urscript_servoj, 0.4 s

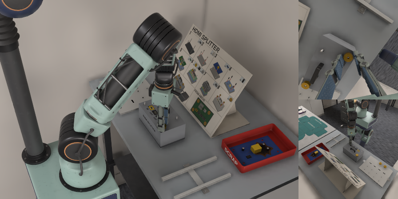R joints 22 34 55 125 -43 42 -72, 386 162 961, 1 1 -100, -72 -70 -1, 31. Torso joints 420. Base. Camera -137 -770 1970, 34 69 -64, 89 -45 0
servoj([0.3753, 0.5941, 0.9537, 2.1741, -0.7466, 0.7327, -1.2594])
rq_move(198)
set_torso([0.420])
set_base([0.000, 0.000, 0.0000])

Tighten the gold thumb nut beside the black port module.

servoj([0.5116, 0.7413, 1.1529, 2.1728, -0.9434, 0.8635, -2.0661])
set_base([0.000, 0.000, 0.0001])
